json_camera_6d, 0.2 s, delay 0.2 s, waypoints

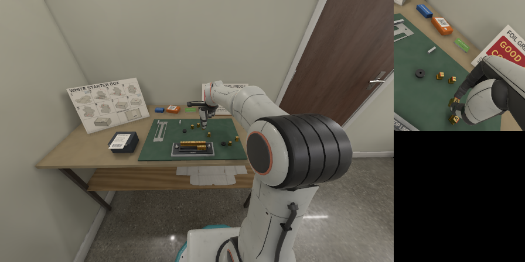R 41 -38 816, 1 80 61, -14 -60 79, 0, tips 21 52 176, 23 82 178, 9 62 92, -14 58 81, -31 58 73. Base. Head -3 40. Camera 590, 0 -77 -64
{"arm": {"position": [0.041, -0.038, 0.816], "rotation": [-0.991, 0.087, -0.105, -0.136, -0.600, 0.788], "gripper": 0.000, "thumb": [0.021, 0.052, 0.176], "index": [0.023, 0.082, 0.178], "middle": [0.009, 0.062, 0.092], "ring": [-0.014, 0.058, 0.081], "little": [-0.031, 0.058, 0.073]}, "base": [0.000, 0.000, 0.000], "head": [-0.044, 0.697]}

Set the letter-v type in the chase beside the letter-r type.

{"arm": {"position": [0.031, -0.037, 0.791], "rotation": [-0.956, -0.189, 0.224, 0.293, -0.562, 0.774], "gripper": 0.000, "thumb": [0.023, 0.066, 0.172], "index": [0.025, 0.069, 0.173], "middle": [0.009, 0.064, 0.089], "ring": [-0.015, 0.061, 0.079], "little": [-0.030, 0.058, 0.073]}, "base": [0.000, 0.000, 0.000], "head": [-0.044, 0.697]}
